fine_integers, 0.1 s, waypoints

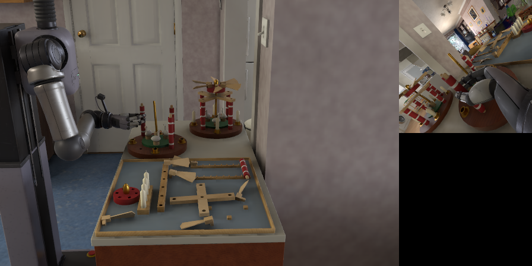R 334 87 108, 88 48 1, 48 -87 -8, 12, tips 13 27 105, 21 50 106, 4 52 105, -8 36 46. Base. Camera 503 -1403 598, 3 94 -35, 100 -4 -1
33411,8687,10809,-19158,-4089,-18985,1201,1265,2651,10450,2078,5032,10607,429,5192,10508,-820,3599,4637,0,0,0

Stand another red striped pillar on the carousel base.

33396,8634,10197,-19268,-4036,-18839,6,1565,4651,9650,1803,3851,10143,421,4210,10045,-818,3602,4630,3,24,1
